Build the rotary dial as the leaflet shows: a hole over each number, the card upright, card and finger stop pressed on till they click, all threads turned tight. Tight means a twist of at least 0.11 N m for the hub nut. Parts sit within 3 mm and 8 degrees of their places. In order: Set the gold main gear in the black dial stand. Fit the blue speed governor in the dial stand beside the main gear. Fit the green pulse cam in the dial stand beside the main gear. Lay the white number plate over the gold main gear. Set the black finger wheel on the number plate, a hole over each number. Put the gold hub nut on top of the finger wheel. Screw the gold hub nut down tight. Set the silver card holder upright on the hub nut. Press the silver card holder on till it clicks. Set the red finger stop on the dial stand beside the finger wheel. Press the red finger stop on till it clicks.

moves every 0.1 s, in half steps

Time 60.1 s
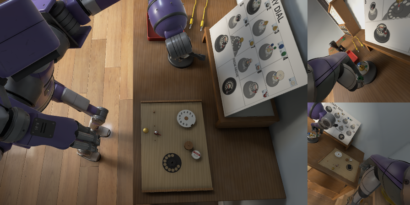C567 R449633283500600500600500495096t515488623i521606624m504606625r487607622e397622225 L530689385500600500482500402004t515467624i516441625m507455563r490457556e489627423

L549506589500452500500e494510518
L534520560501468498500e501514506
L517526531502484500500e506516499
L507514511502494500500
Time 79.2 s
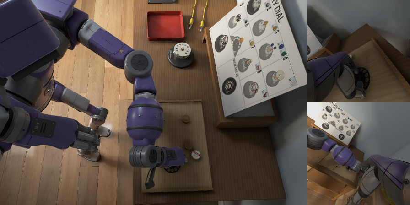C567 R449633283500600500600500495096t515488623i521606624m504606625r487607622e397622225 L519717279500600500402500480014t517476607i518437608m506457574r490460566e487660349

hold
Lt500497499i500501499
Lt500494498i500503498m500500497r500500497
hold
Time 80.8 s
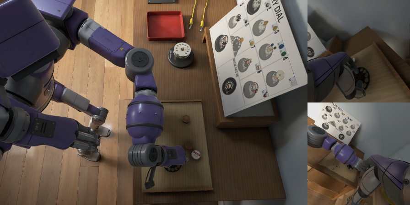C567 R449633283500600500600500495096t515488623i521606624m504606625r487607622e397622225 L518710279500600500402500480014t517474607i518436608m506456567r490458560e488657350

L500488500t500498499m500501501
Li500504498
Lt500497499m500500499
Lt500497498i501505497r500500499
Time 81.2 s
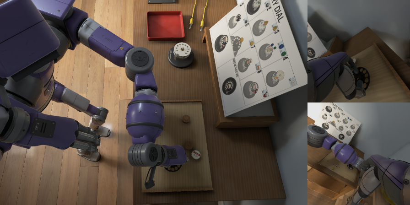C567 R449633283500600500600500495096t515488623i521606624m504606625r487607622e397622225 L518709279500600500402500480013t517474607i518436608m506456567r490458560e488656350

L500496502i501505498m500499498r500500498
L501472504500502500500m500500498
L501446514500508500500
L506444546500524500500e539466569
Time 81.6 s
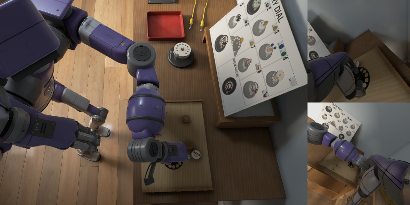C567 R449633283500600500600500495096t515488623i521606624m504606625r487607622e397622225 L519702282500600500401500486013t518473607i518435609m506456565r490458558e490653352

L510460578500542500500e552472617
L513476600500554500500e549484649
L512488606500558502500e534494654
L511496610500560502500e517498662
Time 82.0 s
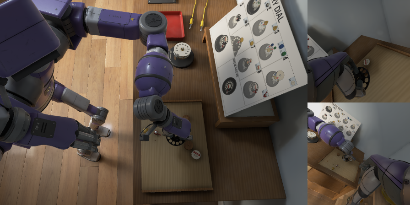C567 R449633283500600500600500495096t515488623i521606624m504606625r487607622e397622225 L521697303500600500403500525013t518473607i518435609m506456565r490458558e499649381

L511496610500560502500e499500662
L513496610500560502500e482500652
L513498608500560502500e467502643
L512496606500560502500e456500631
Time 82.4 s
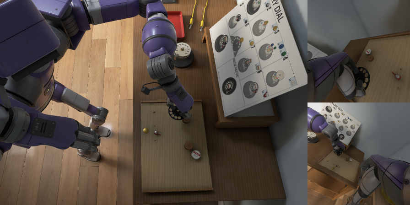C567 R449633283500600500600500495096t515488623i521606624m504606625r487607622e397622225 L524696327500600501425500566013t518473607i518435609m506456565r490458558e496649415

L513496608500560502500e449498616
L515496607500558500500e445500601
L515496609500560500500
L515496611500560502500
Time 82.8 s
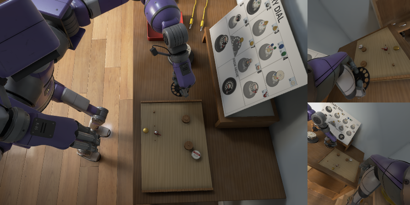C567 R449633283500600500600500495096t515488623i521606624m504606625r487607622e397622225 L527695351500600500461500592013t518473607i518435609m506456565r490458558e484649437

L515496607500558502500
L512496606500560502500
L513496608500562502500
L512496606500560500500
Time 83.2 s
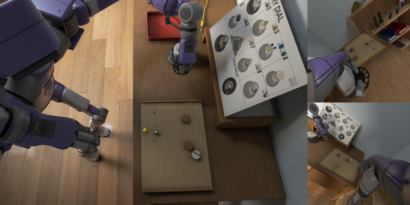C567 R449633283500600500600500495096t515488623i521606624m504606625r487607622e397622225 L529694375500600499505501600013t518473607i518435609m506456565r490458558e478651445

L512496606500560500500e500496500
L512496606502560501500e510490490
L513498600502556501500
L508512580502546501500
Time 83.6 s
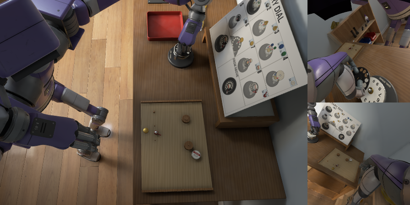C567 R449633283500600500600500495096t515488623i521606624m504606625r487607622e397622225 L532694397501600498546501589013t518473607i518435609m506456565r490458558e479650444

L504522552504532501500t499498499i501506497
L502516524504516501500
L501506506t499499499i501505497
L500500500502500501500
